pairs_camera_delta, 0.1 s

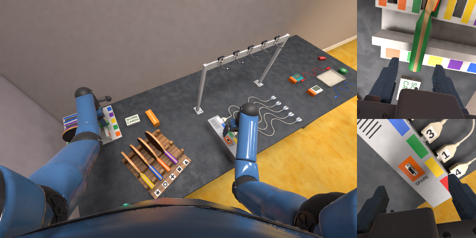R 305 85 867, 0 54 84, 100 2 -1, 94. L -450 4 941, 0 54 84, -46 -75 48, 54. Base. Camera 927, 0 -53 -84

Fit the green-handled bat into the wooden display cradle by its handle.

R: position x=+0 y=+0 z=+0 | L: position x=+0 y=+12 z=+18 rotation rx=+0.1 ry=+0.0 rz=+0.0
